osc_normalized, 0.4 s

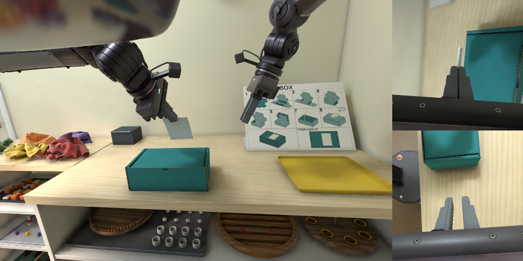R 484 -222 191, -2 42 -91, 100 4 0, 13. L 443 -15 208, 69 -26 -68, -71 -3 -71, 0. Base. Camera -59 -157 304, 95 14 -26, 13 -99 -5

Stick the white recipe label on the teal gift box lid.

[0.000, -0.001, 0.000, 0.000, 0.000, 0.000, 0.76, 0.005, 0.009, -0.064, 0.015, -0.001, 0.014, 0.99, 0.000, 0.000, 0.000]
